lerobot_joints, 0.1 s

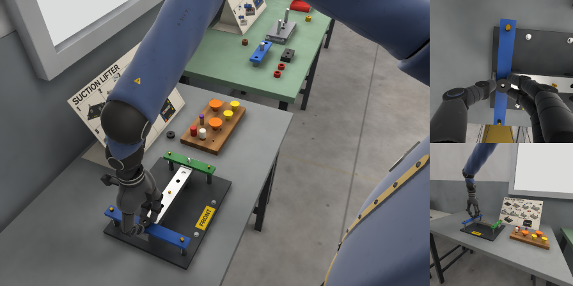R joints 113 -6 -122 104 -51 14 -86, 610 213 106, 0 0 -100, 25 -97 0, 19, tips 0 -21 176, 15 20 178, -15 21 178. Torso joints 755. Base. Camera 180 466 856, 43 -56 -71, -79 -61 0
{"j1.pos": 113.3, "j2.pos": -6.2, "j3.pos": -122.2, "j4.pos": 104.0, "j5.pos": -51.3, "j6.pos": 14.2, "j7.pos": -86.1, "grip.pos": 13, "thumb_x.pos": 0.0, "thumb_y.pos": -21.2, "thumb_z.pos": 175.8, "index_x.pos": 15.2, "index_y.pos": 20.4, "index_z.pos": 177.6, "middle_x.pos": -15.2, "middle_y.pos": 20.9, "middle_z.pos": 177.5, "t1.pos": 755.1, "forward.pos": 0.0, "left.pos": 0.0, "turn_left.pos": 0.0}

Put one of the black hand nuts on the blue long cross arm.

{"j1.pos": 110.6, "j2.pos": -4.9, "j3.pos": -119.1, "j4.pos": 103.1, "j5.pos": -56.0, "j6.pos": 13.1, "j7.pos": -62.7, "grip.pos": 3, "thumb_x.pos": 0.0, "thumb_y.pos": 1.8, "thumb_z.pos": 165.6, "index_x.pos": 15.2, "index_y.pos": 2.7, "index_z.pos": 171.2, "middle_x.pos": -15.2, "middle_y.pos": 2.7, "middle_z.pos": 170.5, "t1.pos": 755.2, "forward.pos": 0.0, "left.pos": 0.0, "turn_left.pos": 0.0}
